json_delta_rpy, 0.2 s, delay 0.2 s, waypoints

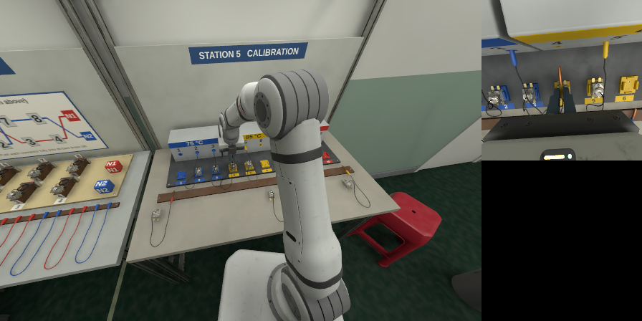R 550 250 79, 8 2 -100, 27 -96 0, 6. Base. Head 5 46. Camera 4 157 637, 69 6 -72, 9 -100 0

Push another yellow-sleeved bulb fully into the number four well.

{"arm": {"position": {"x": 25.5, "y": 6.3, "z": -10.0}, "rotation": {"roll": 0.1, "pitch": -0.3, "yaw": 0.0}, "grip": 0.00}, "base": {"forward": 0.1, "left": 0.0, "turn_left": 0.0}, "head": {"pan": -0.6, "tilt": -0.2}}
